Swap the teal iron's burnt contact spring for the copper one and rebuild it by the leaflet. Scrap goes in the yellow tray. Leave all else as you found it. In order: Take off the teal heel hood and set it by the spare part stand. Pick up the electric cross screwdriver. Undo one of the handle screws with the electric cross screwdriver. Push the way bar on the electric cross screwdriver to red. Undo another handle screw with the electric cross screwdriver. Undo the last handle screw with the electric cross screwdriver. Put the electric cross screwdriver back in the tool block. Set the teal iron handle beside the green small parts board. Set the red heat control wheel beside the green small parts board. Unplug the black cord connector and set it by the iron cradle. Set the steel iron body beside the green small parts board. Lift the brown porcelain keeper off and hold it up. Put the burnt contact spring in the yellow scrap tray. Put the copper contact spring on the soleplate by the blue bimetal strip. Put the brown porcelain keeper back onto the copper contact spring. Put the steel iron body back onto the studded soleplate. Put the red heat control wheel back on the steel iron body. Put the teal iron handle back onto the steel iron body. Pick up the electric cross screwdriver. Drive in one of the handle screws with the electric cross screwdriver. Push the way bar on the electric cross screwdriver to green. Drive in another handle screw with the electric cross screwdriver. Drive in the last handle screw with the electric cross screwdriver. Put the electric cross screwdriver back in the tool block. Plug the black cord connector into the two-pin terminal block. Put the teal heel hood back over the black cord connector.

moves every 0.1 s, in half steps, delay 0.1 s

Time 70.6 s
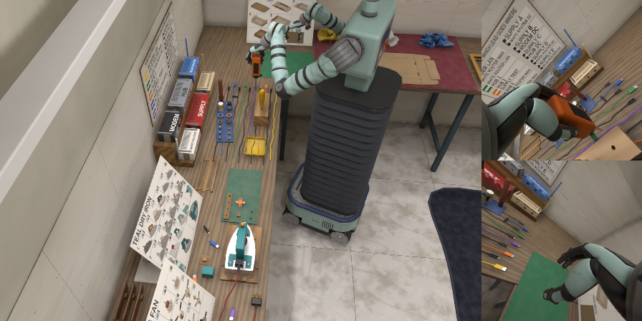C548 R563805747500600500410500544051t512507605i520571606m505571605e646799749 L514800686501600500600499495036t512489604i520441605m506440605e545790619

L536526486e516518483
L517518493e508508489
L505504497e503502496
Le500502500
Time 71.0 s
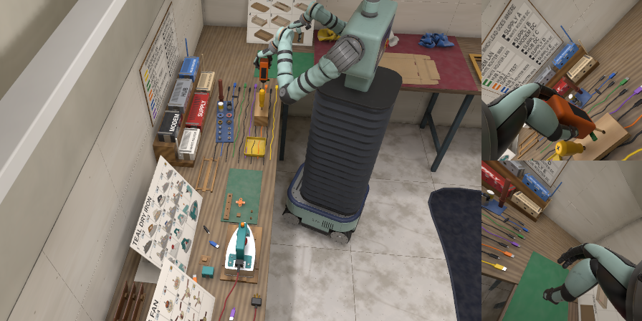C548 R563804747500600500410500544051t512507605i520571606m505571605e646799749 L522805684501600500600499495036t512489604i520441605m506440605e549794616

hold
hold
hold
hold
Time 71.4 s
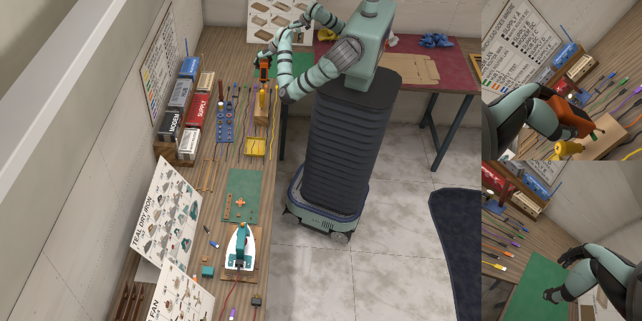C548 R563805747500600500410500544051t512507605i520571606m505571605e646800749 L522805684501600500600499495036t512489604i520441605m506440605e549794616

hold
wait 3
L498508496
L497520495t501472494m499514495
L499518494
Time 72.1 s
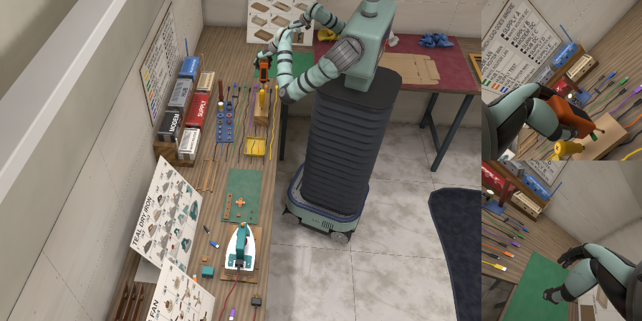C548 R563805747500600500410500544051t512507605i520571606m505571605e646800749 L521807684501600500600499495036t512489604i520441605m506440605e548794614

L500512496
L501512497
L501514497
L501522497
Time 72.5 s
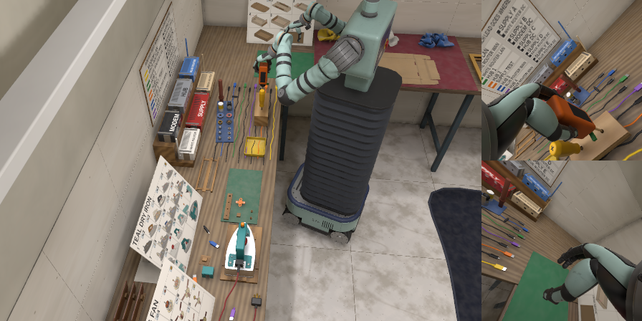C548 R563805747500600500410500544051t512507605i520571606m505571605e646800749 L521812683501600500600499495036t511489604i520441605m506440605e547793612

L502532499503498501500
L503544496
L498548496t505472494m499512496e491496482
L499530498e493494490
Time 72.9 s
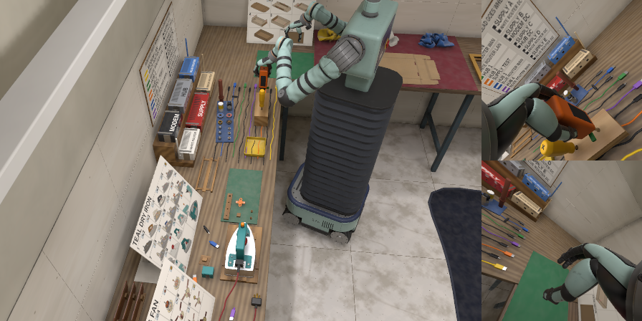C548 R563805747500600500410500544051t512507605i520571606m505571605e646800749 L521819683500600500600500496036t510489604i520441605m506440605e546793609

L501520497
L504514495
L505508497
L504504498
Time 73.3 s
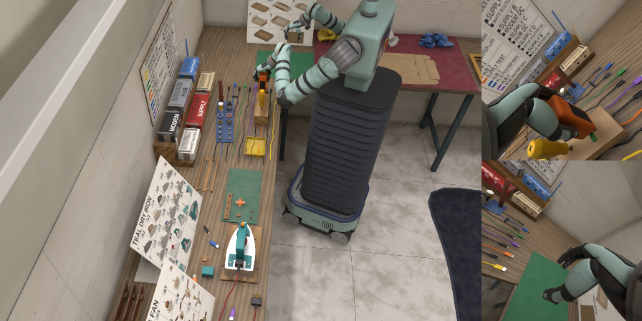C548 R563805747500600500410500544051t512507605i520571606m505571605e646800749 L521825683501600501600499496037t511489604i520441605m505440605e546793608

L502504499t502472494
hold
hold
hold
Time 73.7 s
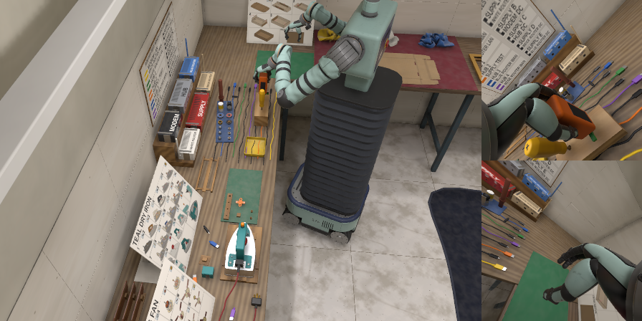C548 R563804747500600500410500544051t512507605i520571606m505571605e646799749 L521826683500600501600500496036t510489604i520441605m505440605e546793608

hold
hold
L501500497
Lt502484498i499507498m500507498
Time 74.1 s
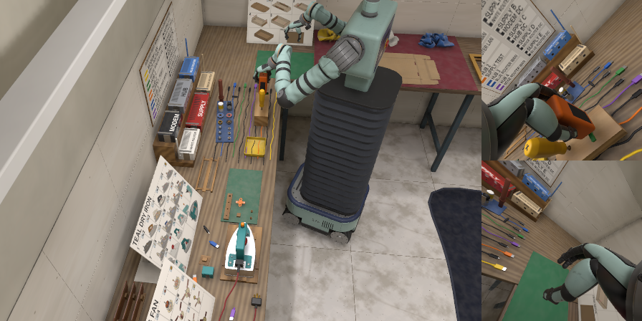C548 R563805747500600500410500544051t512507605i520571606m505571605e646799749 L521826683500600501600500496036t510489604i520441605m505440605e546793608

Lt500499500i500501500m500501500
L501498497t500501500i500499500m500499500
Lt500501500i500498500m500499500
L501496497t501501500i500497500m500498500
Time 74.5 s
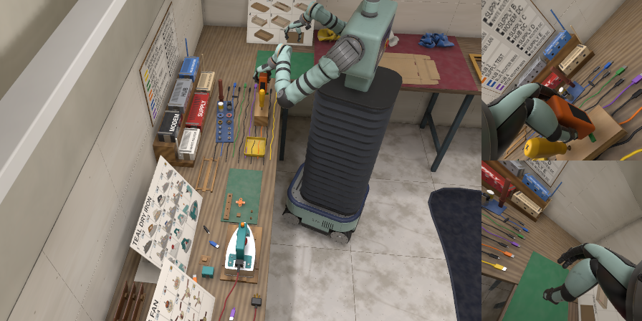C548 R563805747500600500410500544051t512507605i520571606m505571605e646799749 L521826683501600501600499496040t509492604i520440605m506439605e546793608

Lt501502500i500497500m500497500
L502490499t502506500i500490500m500490500
L502480499t502508500i500487500m500487500
L502464499t502505500i500489500
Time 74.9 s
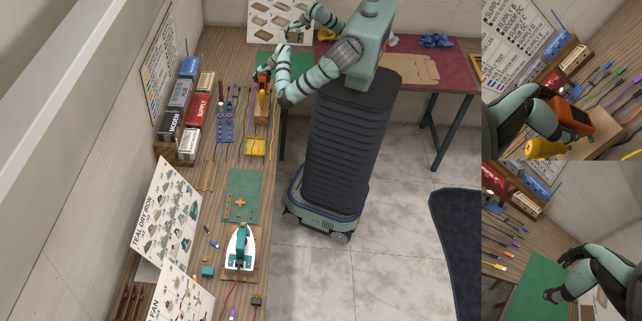C548 R563804747500600500410500544051t512507605i520571606m505571605e646799749 L521825683501600501600499496051t510496604i520433606m506432605e546793608

L501440497t502501500e501500515
L503428496t501498500e504500521
L501430497e510504528
L502446499e512504528
